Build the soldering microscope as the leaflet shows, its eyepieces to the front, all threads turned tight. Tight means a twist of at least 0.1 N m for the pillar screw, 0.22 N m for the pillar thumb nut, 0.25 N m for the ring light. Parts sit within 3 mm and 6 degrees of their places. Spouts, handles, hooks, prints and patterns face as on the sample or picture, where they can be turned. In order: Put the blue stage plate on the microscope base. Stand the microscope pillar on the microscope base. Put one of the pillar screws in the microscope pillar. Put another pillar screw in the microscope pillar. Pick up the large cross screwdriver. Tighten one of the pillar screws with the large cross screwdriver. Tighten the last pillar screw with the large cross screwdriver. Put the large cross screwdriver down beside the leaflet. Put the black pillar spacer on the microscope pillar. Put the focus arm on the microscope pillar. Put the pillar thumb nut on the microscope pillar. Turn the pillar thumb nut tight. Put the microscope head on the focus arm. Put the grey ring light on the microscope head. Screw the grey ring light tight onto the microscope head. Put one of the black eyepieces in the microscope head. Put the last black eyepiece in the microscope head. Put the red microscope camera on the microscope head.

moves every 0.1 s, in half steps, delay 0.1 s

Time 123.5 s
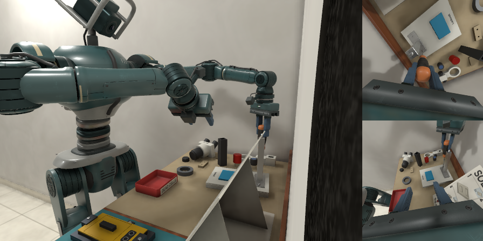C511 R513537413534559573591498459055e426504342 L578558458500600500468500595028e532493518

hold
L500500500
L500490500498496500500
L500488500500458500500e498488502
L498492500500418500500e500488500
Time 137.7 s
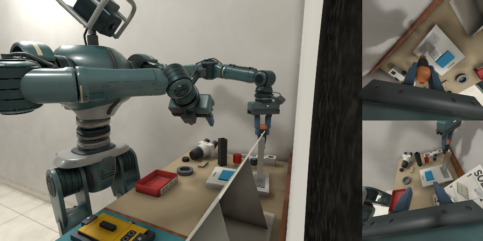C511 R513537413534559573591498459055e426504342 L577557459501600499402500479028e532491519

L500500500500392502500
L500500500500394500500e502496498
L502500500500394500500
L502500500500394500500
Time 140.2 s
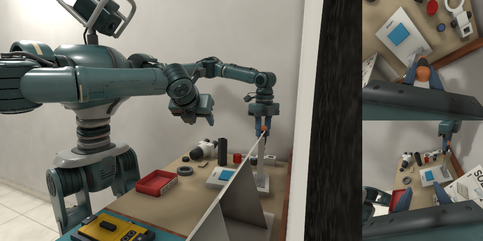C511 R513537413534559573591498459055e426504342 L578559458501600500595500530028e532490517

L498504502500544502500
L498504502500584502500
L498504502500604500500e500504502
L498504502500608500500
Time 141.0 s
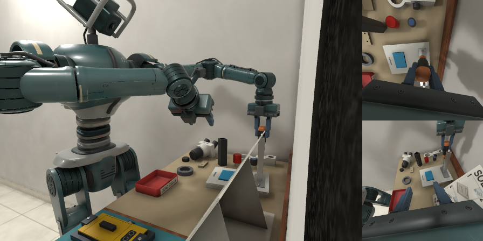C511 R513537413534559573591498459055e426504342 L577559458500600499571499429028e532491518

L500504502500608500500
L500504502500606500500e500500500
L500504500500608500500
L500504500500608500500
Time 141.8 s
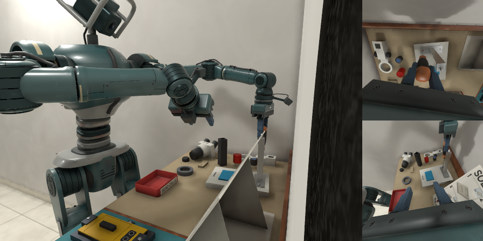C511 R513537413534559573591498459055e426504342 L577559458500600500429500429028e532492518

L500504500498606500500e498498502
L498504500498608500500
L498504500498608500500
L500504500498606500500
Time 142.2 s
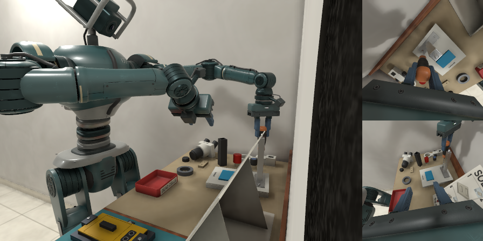C511 R513537413534559573591498459055e426505342 L577559459500600500400500501028e532492518

L500504500498606500500e500504502
L500504500498608500500
L498504498500606500500
L498504498500598502500e500498498
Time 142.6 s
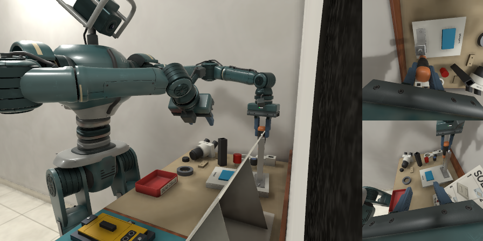C511 R513537413534559573591498459055e426504342 L577559459501600500430501572028e532493518

L500504500498564502500
L498504500498524502500
hold
hold
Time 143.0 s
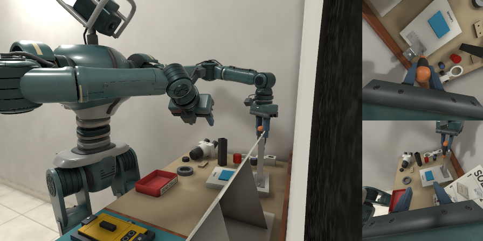C511 R513537413534559573591498459055e426504342 L577559459501600500471501596028e532493518

L498494498
L498484498500492502500
L498484498500456502500
L500494500500416500500
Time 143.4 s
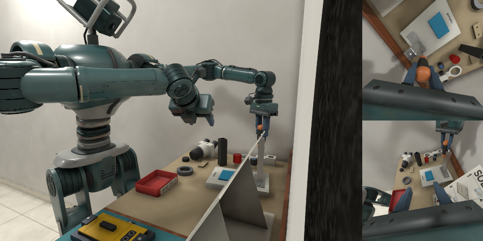C511 R514537413534559573591498459055e426504342 L577557459500600500465500594028e532492519

L500502500500398500500
L500502500500394500500e500492498
L500500500500394500500
L500498498500394500500
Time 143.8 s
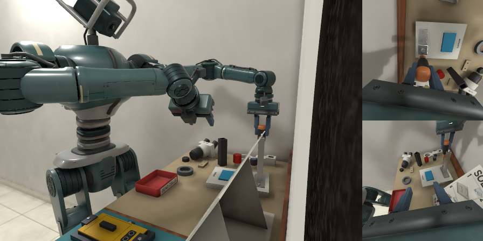C511 R513537413534559573591498459055e426504342 L577557459500600500411500545028e532492519

L500500498500394500500
L500502500500394500500
L500500500500394500500e502496498
L500500500500392500500
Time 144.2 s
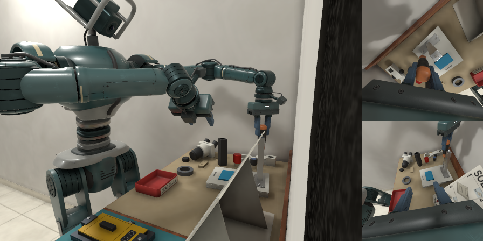C511 R513537413534559573591498459055e426504342 L577557459500600500405500469028e532492518

L500500498500394500500
L500502500500392500500e500494498
L502500500500392500500
L502498500500392500500
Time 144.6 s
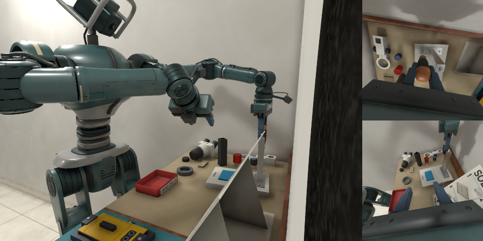C511 R514537413534559573591498459055e426504342 L577558459501600500454500411028e532491518

L500498500500392500500
L500500500500394500500e500492498
L500500500500394500500
L502498500500392500500
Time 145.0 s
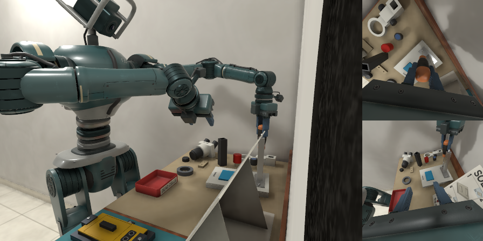C511 R513537413534559573591498459055e426504342 L577558458500600500531500405028e532491518

L500500502500392500500
L500500502500394500500e502496498
L500500502500394500500
L500498500500394500500
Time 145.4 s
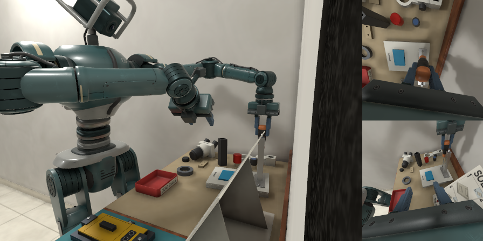C511 R513537413534559573591498459055e426504342 L577558459500600500589500454028e532490517

L500500500500392500500e500498500
L500500500500400500500
L500500500500438500500
L500500500500476500500
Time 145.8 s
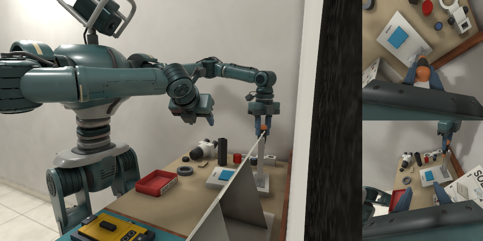C511 R513537413534559573591498459055e426504342 L578558459500600500597500525028e532490517

hold
hold
hold
L500502498500502498500
L500508498
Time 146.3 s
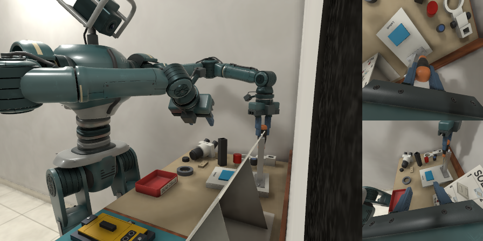C511 R513537413534559573591498459055e426504342 L578558459500600499595500530028e532490517

L500514500
L500510502
L498504502500508500500
L500504502500544500500e500498500
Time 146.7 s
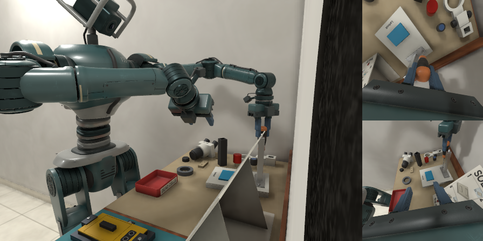C511 R513537413534559573591498459055e426504342 L577559458501600499596499529028e532490517

L500504502502582502500
L500504502502602500500
L498504502502608500500e502502498
L500504502502608500500
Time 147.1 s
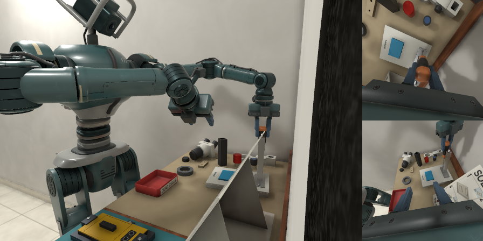C511 R513537412534559573591498459055e426504342 L577559458501600499596499471028e532491518

L500504502502608500500
L500504502502608500500e500502500
L500504502502610500500
L500504502502608500500
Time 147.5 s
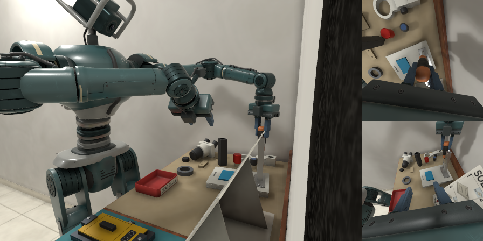C511 R513537413534559573591498459055e426504342 L577559458500600499547499412028e532491518

L502504502502608500500e500504500
L500504502500608500500
L500504502500608498500
L500504502500608498500e500502502
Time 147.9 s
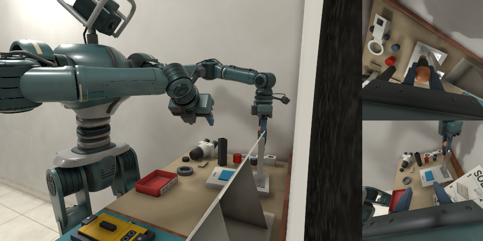C511 R513537413534559573591498459055e426504342 L577559459500600499471500404028e532492518

L502504500500608500500
L502504500500610500500
L500504500500608498500e500498500
L500504500500608498500
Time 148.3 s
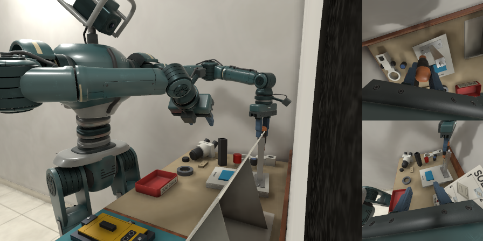C511 R513537413534559573591498459055e426504342 L577559459500600500412500453028e532493518

L500504500500608498500
L500504500500606500500
L500504500500606500500
L500504500500608500500e500500500
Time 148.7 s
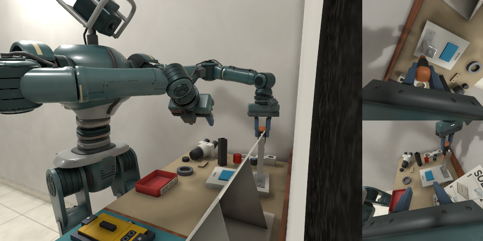C511 R513537413534559573591498459055e426504342 L577559459501600500404501529028e532493518

L500504500500608500500
L500504500500608500500
L500504500500600500500e500500500
L500504500500564502500
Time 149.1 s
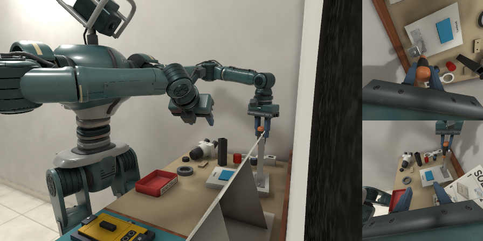C511 R513537413534559573591498459055e426504342 L577559459501600500453501588028e532493519

hold
hold
hold
L498494500
L498484500500494500500
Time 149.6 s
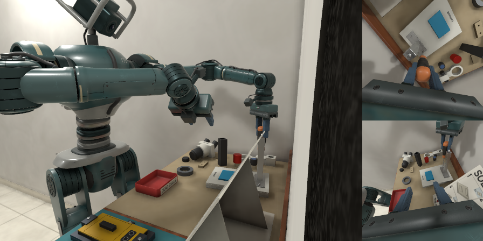C511 R513537413534559573591498459055e426504342 L577559459501600500470501595028e532493518

L498484500500458500500
L500492498500418500500
L500500498500398500500
L500502498500392500500e500492498
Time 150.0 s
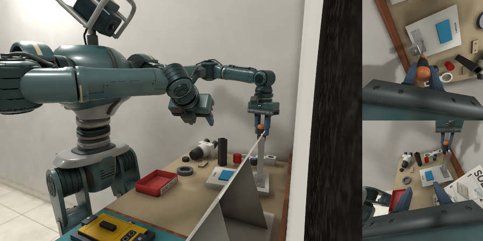C511 R513537413534559573591498459055e426504342 L577557459501600500435501576028e532492519

L498502500500394500500
L500500498498394500500
L500500500500394500500
L500500500500394500500e500498500
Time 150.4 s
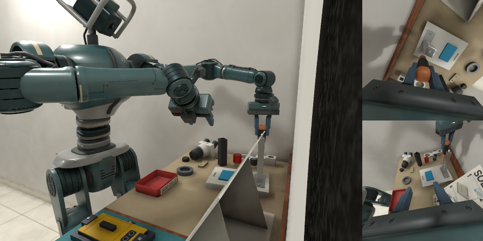C511 R513537413534559573591498459055e426504342 L577557459501600500400501508028e532492519

L500500498500394500500
L500500498500394500500e500496498
L500502500500394500500
L502500500500394500500e500494498
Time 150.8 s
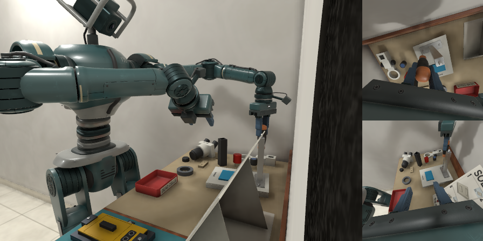C511 R513537413534559573591498459055e426504342 L577558458501600500424500435028e532492518

L500498502500394500500
L500498500500392500500
L500500500500392500500
L502500500500394500500e500494498
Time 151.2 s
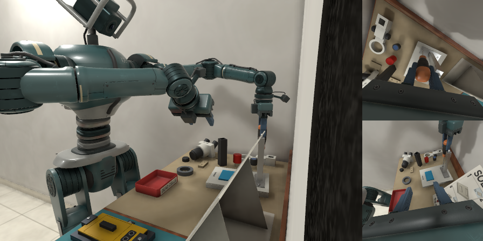C511 R513537413534559573591498459055e426504342 L577558458500600500492500400028e532491518

L502500500500396498500
L500498500500394498500
L500500502500394500500e498498502
L500500502498394500500
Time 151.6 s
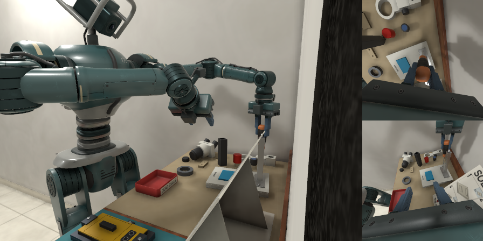C511 R513537413534559573591498459055e426504342 L577558458501600500565500424028e532491518

L500500500498392500500e500494500
L500500500500394500500
L500498500500394500500
L500500500500400500500e500492498
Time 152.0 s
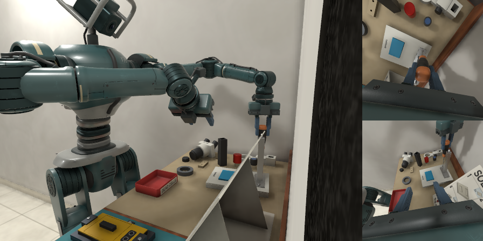C511 R513537413534559573591498459055e426504342 L577558459501600500600499491028e532490518

L500500502500436500500
L500498500
L500500500500496500500
L500500500
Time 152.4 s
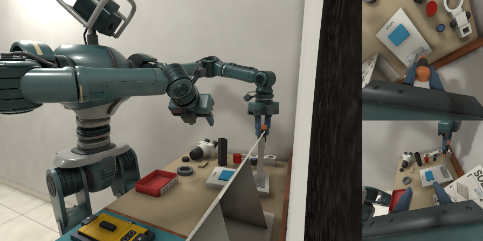C511 R513537413534559573591498459055e426504342 L577558459501600499596500529028e532489518

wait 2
L500500498
L500502498
L500510498
L500516498
L500512500
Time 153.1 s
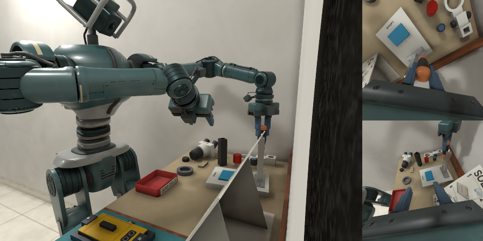C511 R513537413534559573591498459055e426504342 L577559458500600499596500529028e532489517

L498508502500508500500
L499508504500544500500
L500508502500584502500
L500508502502604502500
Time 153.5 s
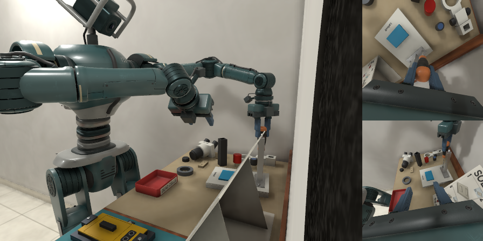C511 R513537413534559573591498459055e426504342 L577559458501600499598499517028e532490517

L500508502502608500500e500504500
L498508502500610500500e500498500
L501508504500610500500
L500508502502610500500
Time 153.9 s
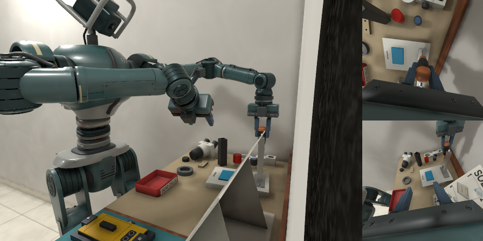C511 R513537413534559573591498459055e426504342 L577559458501600499583499444028e532490517

L500508502502608500500
L500508502500610500500
L503508503500610500500e500500500
L502508502500610500500
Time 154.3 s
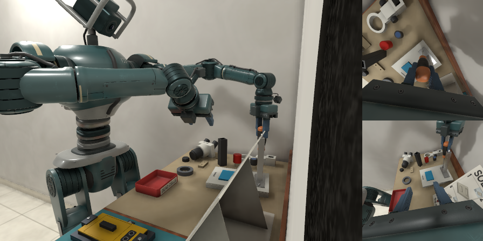C511 R513537413534559573591498459055e426504342 L577559458500600500518500402028e532492518

L502508502500608500500
L500508502500610498500
L500508502500610498500e500500502
L502508500500608500500
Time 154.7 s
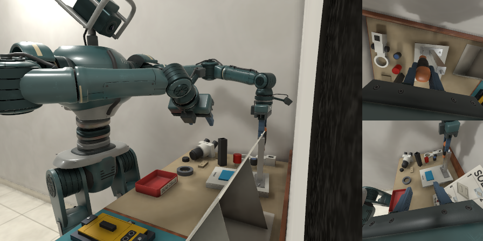C511 R513537413534559573591498459055e426504342 L577559459500600500442500419028e532492518

L502508500500602500500
L500508500500564500500
L500508500500526498500
hold
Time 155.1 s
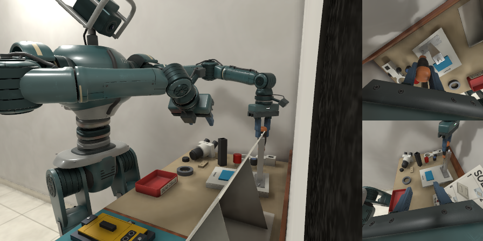C511 R513537413534559573591498459055e426504342 L577559459500600500404500471028e532492518

hold
L502508502498530500500
L502508502498562500500
L500508500500576500500e500498500
